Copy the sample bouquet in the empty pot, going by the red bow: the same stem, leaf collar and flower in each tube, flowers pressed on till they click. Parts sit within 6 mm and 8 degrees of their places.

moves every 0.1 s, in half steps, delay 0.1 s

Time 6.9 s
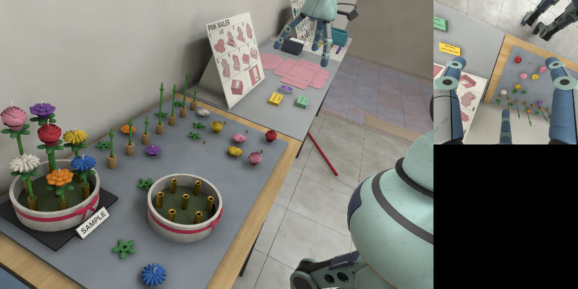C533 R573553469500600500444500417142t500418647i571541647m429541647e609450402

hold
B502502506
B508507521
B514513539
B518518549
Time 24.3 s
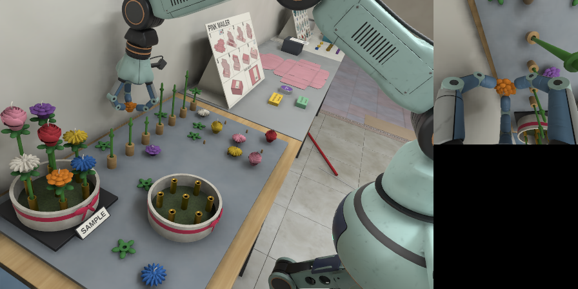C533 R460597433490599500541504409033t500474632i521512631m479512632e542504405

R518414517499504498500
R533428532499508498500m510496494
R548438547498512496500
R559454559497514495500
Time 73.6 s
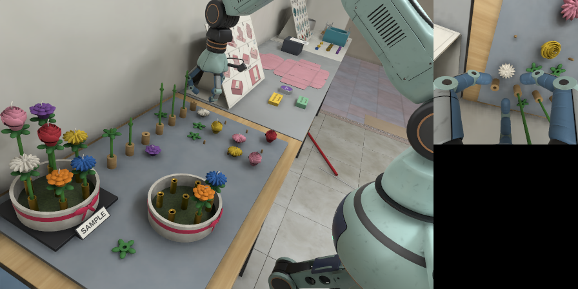C533 R510608478500600499443499418053t500465635i530517636m470517635e561498427

R500532500
R499516498
hold
R500500500
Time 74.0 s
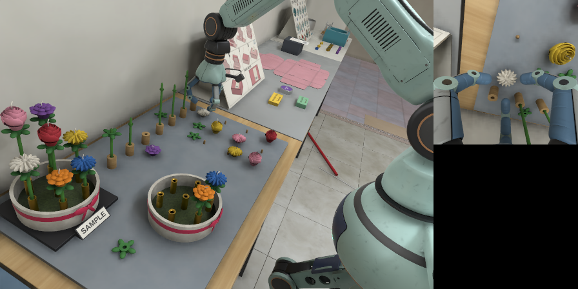C533 R510613477500600500443500418053t500465635i530517636m470517635e560500428

hold
R500502500
R499518498
R496536497
R496536497
R499526498t500505498i496498497m505498497
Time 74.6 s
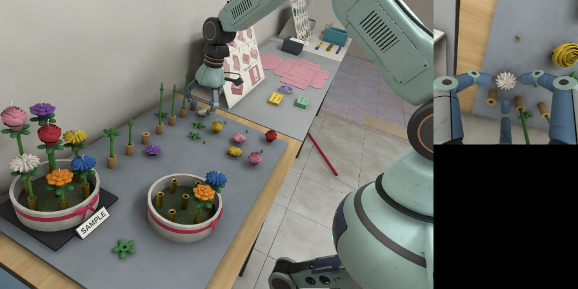C533 R510618477500600500443500418053t500465635i530517636m470517635e558503429

R500514500t500506497
R500506500i496498497
Rt500502499i497498499m503498499
Ri495497500m504497500
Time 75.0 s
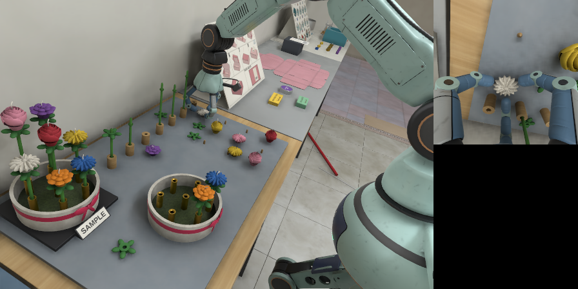C533 R510621477500600500443500418043t500471633i526515633m474515633e558504429

Rm504497500
Rt500496501i496497500m504497500
Ri495497500m504497500
Rt500502499i499499499m501500499
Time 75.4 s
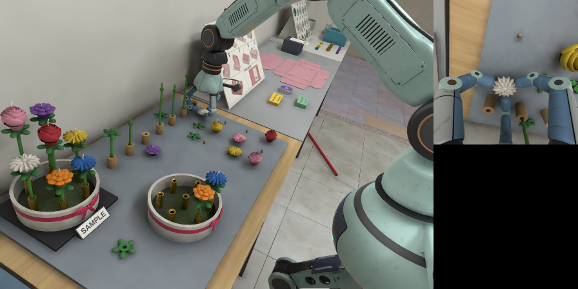C533 R510621477500600500443500418038t500469633i522513633m478512633e558504429

Rt500507497i496498497m504498497
Ri496498497
Rt500505499i495498498m504498498
Rm505498498
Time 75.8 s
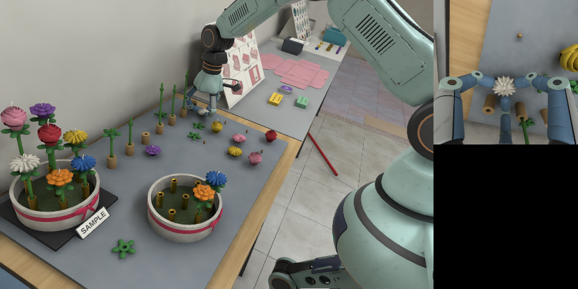C533 R510621477500600500443500418035t500472632i521512632m479512632e558504429

hold
hold
hold
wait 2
R500496500
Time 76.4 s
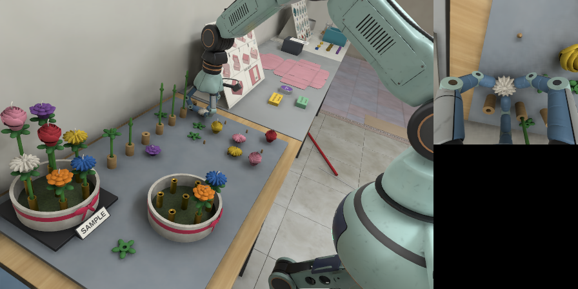C533 R510621477500600500443500418034t500473633i521512632m479512632e558504429

R500480500
R500458500
R500434500
R500416500
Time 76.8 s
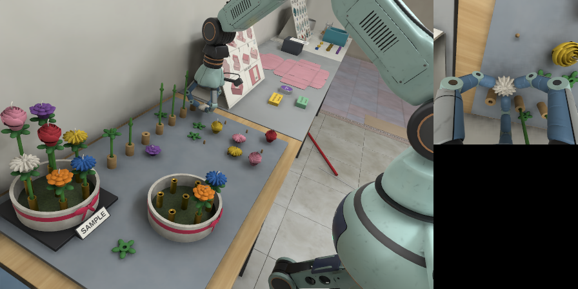C533 R510612477499600500443500418034t500473633i521512633m479512632e560499427

R498406501
R499402498
R498410488499502498500
R496418475
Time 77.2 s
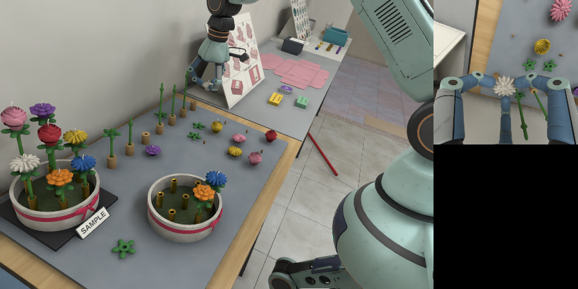C533 R510591476500600500442500419034t500473633i521512633m479512632e565489422

R490432456500504500500
R482446440500506500500
R469460424499508498500
R459476415499510498500
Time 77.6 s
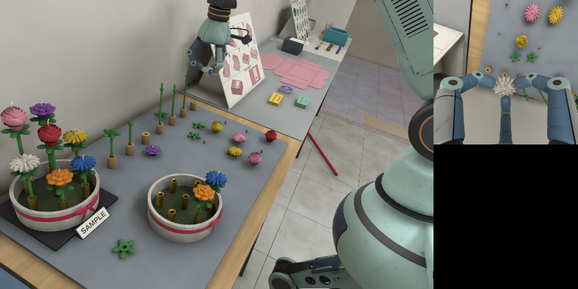C533 R506579463500600500439500421034t500473633i521512633m479512632e567481413

R452488410500510500500
R448496410498510501500
R446500415498510501500
R444502416498508501500
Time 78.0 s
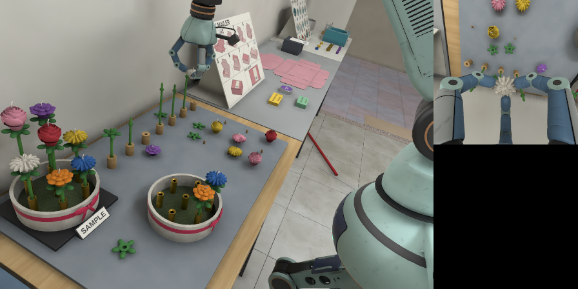C533 R495577444500600501432500426034t500473633i521512633m479512632e564480405

R442504416498508501500
R443504417500510500500
R441504418500510500500
R438502417498510501500
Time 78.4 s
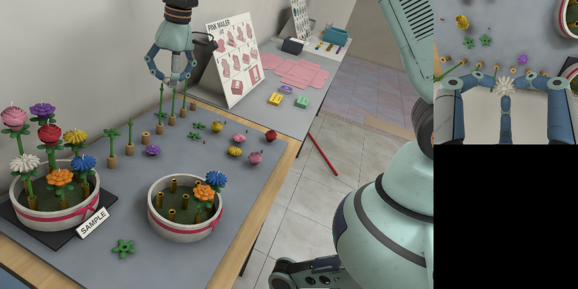C533 R482578425500600501427501431034t500473633i521512633m479512632e557482398

R439504419498510501500
R440506421498510501500
R439512424498508501500
R441516427500508500500
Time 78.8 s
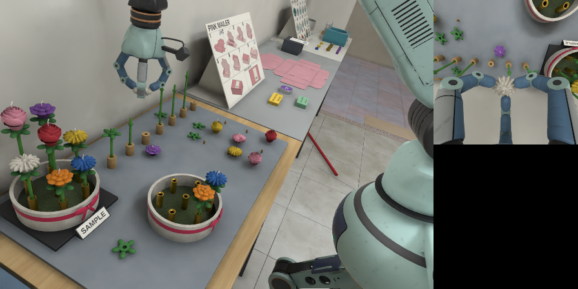C533 R468579407500600500423500437034t500473633i521512633m479512632e549489391

R452522439500508500500
R463526452498506501500
R479526473t500504498m505499498
R489520488
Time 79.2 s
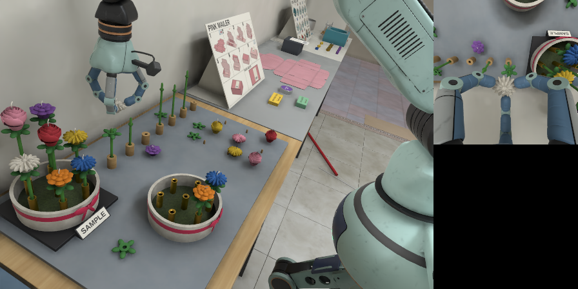C533 R460584397500600500420500440034t500473633i521512633m479512632e542497387

R495510496
hold
hold
R500524500
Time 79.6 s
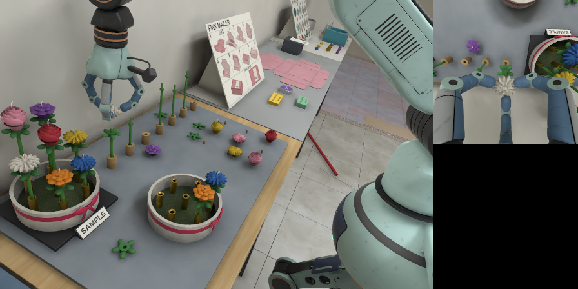C533 R459586396500600500420500440034t500473633i521512633m479513632e542498387

R502544499
R500542500
R500526500501502502500
R500520500
